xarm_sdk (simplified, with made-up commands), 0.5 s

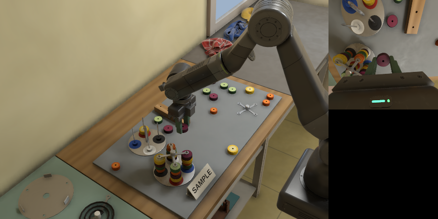R 563 93 116, 0 0 -100, 1 -100 0, 36. Base. Camera -3 862 983, 50 -59 -63, -79 -60 -6
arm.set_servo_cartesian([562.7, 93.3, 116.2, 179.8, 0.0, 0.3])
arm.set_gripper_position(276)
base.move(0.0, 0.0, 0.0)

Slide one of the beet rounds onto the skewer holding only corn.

arm.set_servo_cartesian([684.3, 113.8, 133.8, 179.8, 0.0, 0.3])
arm.set_gripper_position(229)
base.move(-0.1, 0.0, 0.0)
